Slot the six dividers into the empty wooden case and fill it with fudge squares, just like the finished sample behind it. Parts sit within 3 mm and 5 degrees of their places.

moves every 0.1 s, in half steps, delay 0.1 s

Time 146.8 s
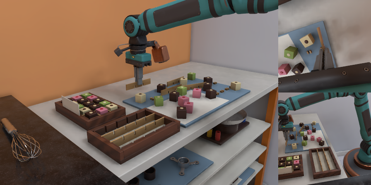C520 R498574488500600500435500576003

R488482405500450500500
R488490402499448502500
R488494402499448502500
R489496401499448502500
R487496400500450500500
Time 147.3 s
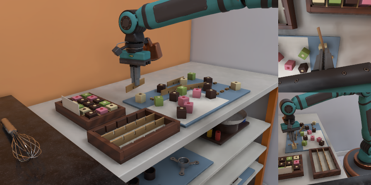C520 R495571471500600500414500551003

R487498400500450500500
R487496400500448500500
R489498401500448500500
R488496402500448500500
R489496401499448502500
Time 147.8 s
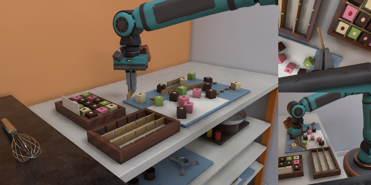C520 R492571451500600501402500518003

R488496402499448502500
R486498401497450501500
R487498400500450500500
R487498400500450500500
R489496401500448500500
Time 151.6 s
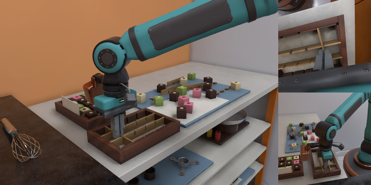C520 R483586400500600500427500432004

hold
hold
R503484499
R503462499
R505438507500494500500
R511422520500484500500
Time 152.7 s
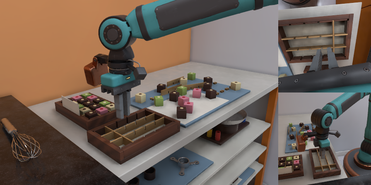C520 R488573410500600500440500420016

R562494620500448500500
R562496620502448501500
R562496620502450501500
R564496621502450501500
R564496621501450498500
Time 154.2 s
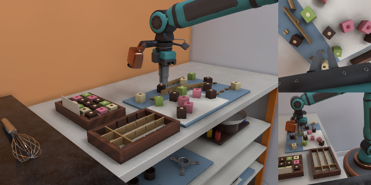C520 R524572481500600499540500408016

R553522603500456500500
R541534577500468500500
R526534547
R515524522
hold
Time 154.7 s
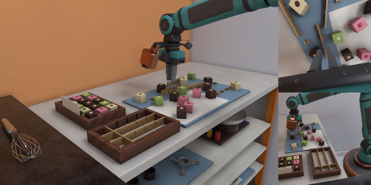C520 R533576499500600499563500422016

R503502502
hold
hold
hold
hold
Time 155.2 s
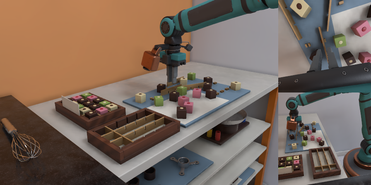C520 R534578501500600500563500423016

R501514498
R501532498
R501546498
R501548498
R503534499
hold
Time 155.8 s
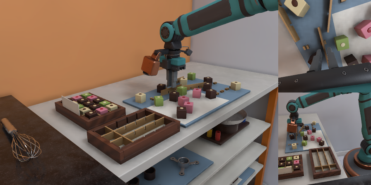C520 R534584500500600500563500423016

R503504499
hold
hold
R501498498500498500484
hold
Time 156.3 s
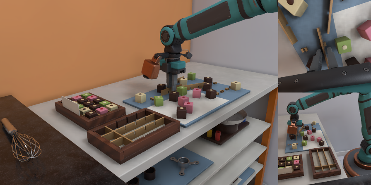C520 R534587500500600500563500423013

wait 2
R503496499
R503492499
R503490499
hold
R501492498
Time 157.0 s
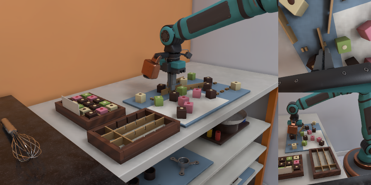C520 R534586500500600500564500423003

hold
hold
hold
R503488499
R503476499
R503454499
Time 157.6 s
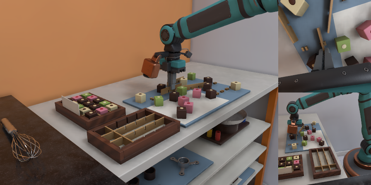C520 R534585500500600500564500423003

R500438496502502501500
R492430479502512501500
R483432458500524500500
R471446430500536500500
R463464409500544500500
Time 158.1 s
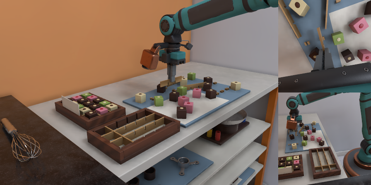C520 R533575498500600500560500420003

R455482395500548500500
R453490391500550500500
R452494388499550502500
R452498388499550502500
R453496387499550502500
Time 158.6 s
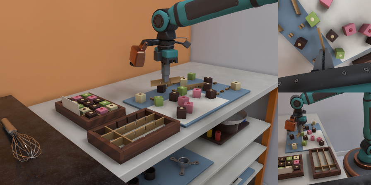C520 R524571479500600500532500405003

R455496388499552502500
R454498389500552500500
R454498389500552500500
R452496388500550500500
R455496388499550502500
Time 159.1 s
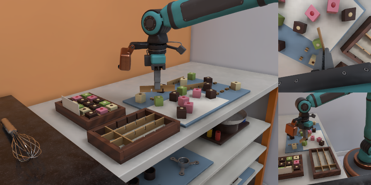C520 R514571458500600501498501400003

R455498388499550502500
R454498389499552502500
R454498389499552502500
R452496388499552502500
R454496389499550502500
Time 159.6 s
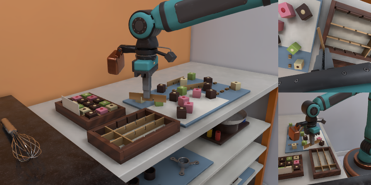C520 R504571436500600501464501407003

R454500389499550502500
R455510390498550499500
R457520396498548499500
R465532417498538499500
R476540442499526502500
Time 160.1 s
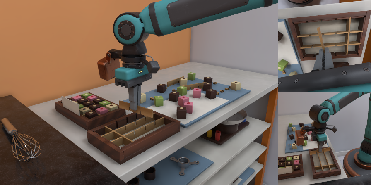C520 R494572415500600500435500424003

R489532468
hold
R501506494
R502500497500500500500
R501498498
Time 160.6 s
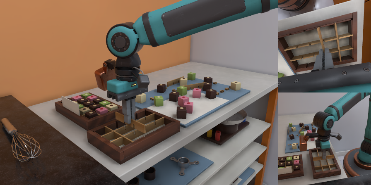C520 R491578408500600500426500432003

hold
hold
R503504499
R501510498
R501516498
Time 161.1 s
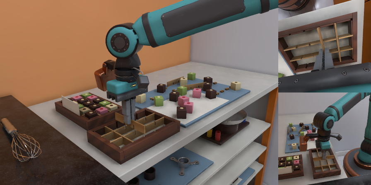C520 R491578407500600500427500432003

R501518498
hold
hold
hold
hold
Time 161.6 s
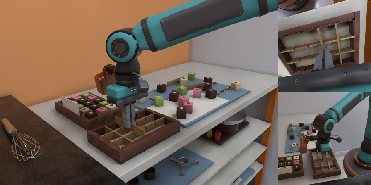C520 R491581407500600500427500432003

R503498499
hold
R503500499
R503508499
R503516499
R503524499
R503524499
R502518501
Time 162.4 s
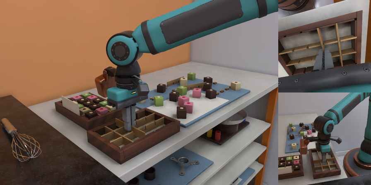C520 R491584407500600500427500432003

hold
hold
hold
R501500498500500500513
hold
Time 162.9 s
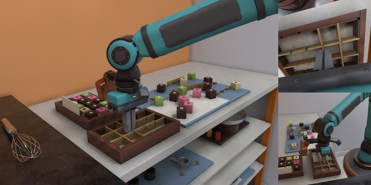C520 R491586408500600500427500432003

hold
hold
R503484499
R503462499
R508438507500496500500
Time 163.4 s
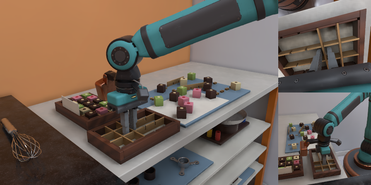C520 R491586407500600500427500432016

R517422519500488500500
R534424545500478500500
R555438576500468500500
R571460604502464501500
R580478616502460501500
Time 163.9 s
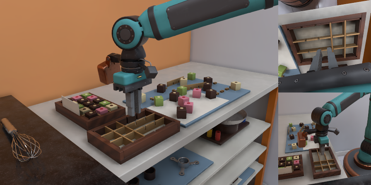C520 R496573415500600500435500424016

R583490623502460501500
R585494624500458500500
R587498625500460500500
R588498626501458498500
R588498626503460499500
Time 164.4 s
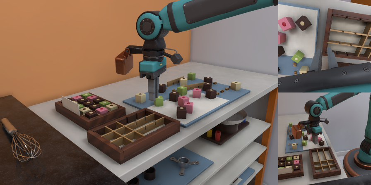C520 R512572439499600499458499409016

R587496625503458499500
R587496625502460501500
R587496625500458500500
R587498625500460500500
R587498625501458498500
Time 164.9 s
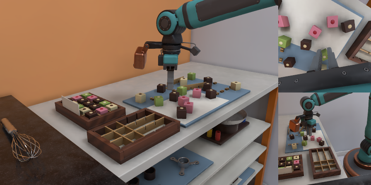C520 R529571463499600499485499401016

R587498625503460499500
R588498626503458499500
R586498627503460499500
R586498627501458498500
R585504624501460498500
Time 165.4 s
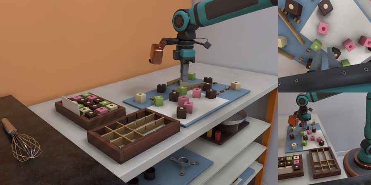C520 R546572488499600500513500401016

R583510620501460498500
R572524602500466500500
R555534576500476500500
R534534548
R517524522
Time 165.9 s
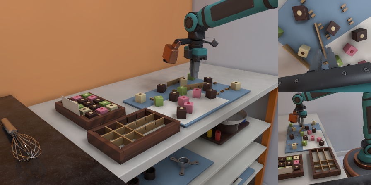C520 R560576508499600499536500407016

R507510509503498499500
hold
hold
hold
R501498498
hold
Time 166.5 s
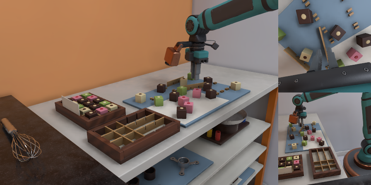C520 R561578510500600500537500407016

hold
R499498497
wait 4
R501516498
R501532498
R501548498
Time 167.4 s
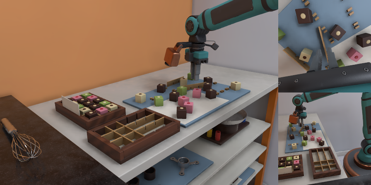C520 R561579510500600500537500407016

R501548498
R501534498
R501518498
hold
hold
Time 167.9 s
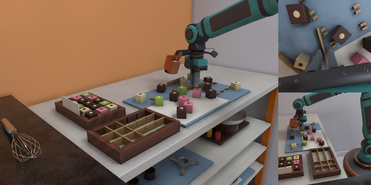C520 R561587510500600500537500407016

hold
hold
R501498498500500500484
hold
hold
hold
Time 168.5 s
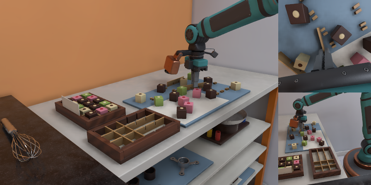C520 R561587510500600500537500407003

R501492498
R501486498
R503466499
R503442499
R494424490500504500500
R481420468500514500500
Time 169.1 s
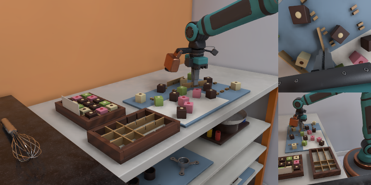C520 R561583510500600500537500407003

R464434439500524500500
R444454409500534500500
R431472388500540500500
R422486376500544500500
R420494372499544502500
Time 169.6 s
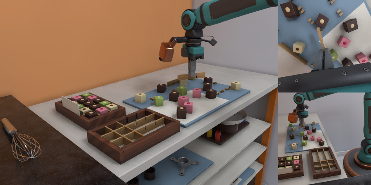C520 R553572499500600500522500402003

R420496372499544502500
R420498372499546502500
R421498370499546502500
R421498370499546502500
R421498370499544502500
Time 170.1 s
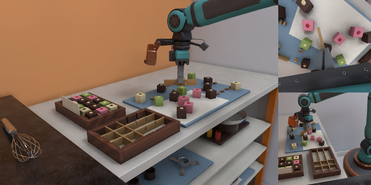C520 R537571474500600501491501400003

R421498370499544502500
R421498370499546502500
R420498372499546502500
R420496372499546502500
R420498372499546502500
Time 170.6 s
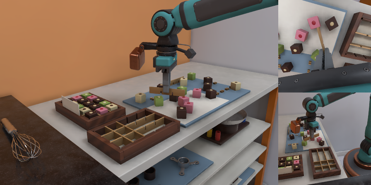C520 R521571449500600501461501408003

R421498370497546501500
R423504374497544501500
R426514378497544501500
R436526395500536500500
R455538423500526500500
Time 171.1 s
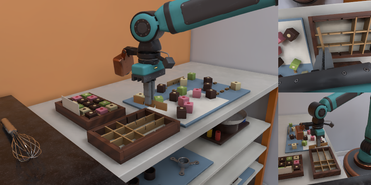C520 R505572425500600500435500424003

R472538453
R488528477499508502500
hold
hold
hold
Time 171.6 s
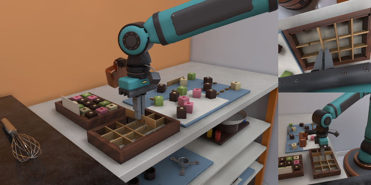C520 R498578415500600500426500432003

hold
R503504499500498500500
R503510499
R503516499
R503516499
R503512499
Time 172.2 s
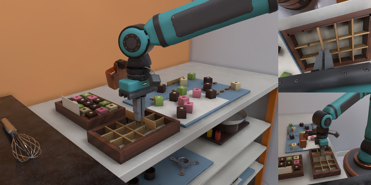C520 R498580415500600500427500432003

hold
hold
hold
hold
R501508498
R501518498
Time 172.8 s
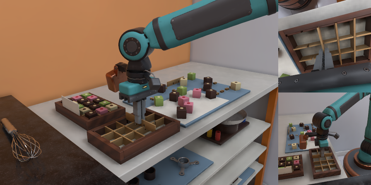C520 R498582415500600500427500432003

R501526498
R501528498
R503520499
hold
hold
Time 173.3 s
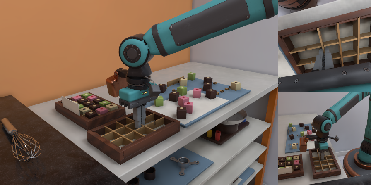C520 R498586415500600500427500432003

hold
R503502499500500500513
hold
hold
hold
R503484499
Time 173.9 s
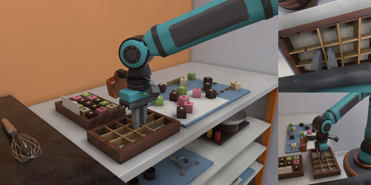C520 R498587415500600500427500432016

R503462499
R505438507502506501500
R510420522502516501500
R520420549500528500500
R534436585500538500500
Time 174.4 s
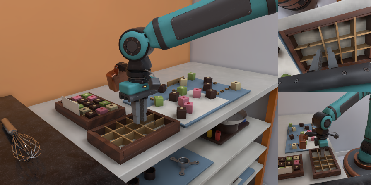C520 R499580416500600500425500434016

R544458614500546500500
R550478632500550500500
R553490640500552500500
R554494641500554500500
R555498643501554498500
